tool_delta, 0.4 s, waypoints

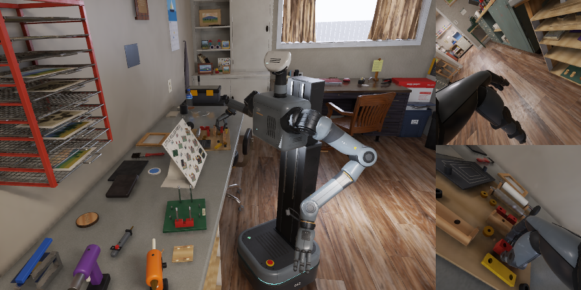R 1 781 2068, -2 100 0, -100 -2 1, 14, tips 17 31 123, 25 61 125, 6 61 125, -14 61 121. L 317 934 867, 0 100 0, 33 0 94, 96, tips 17 13 122, 29 -106 123, 6 -107 125, -18 -107 121. Base. Camera 1568, -2 41 91, 100 4 0

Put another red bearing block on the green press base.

R507503434500500500486t504531487i499483493m500490496r500495498 L500500500 B500500500
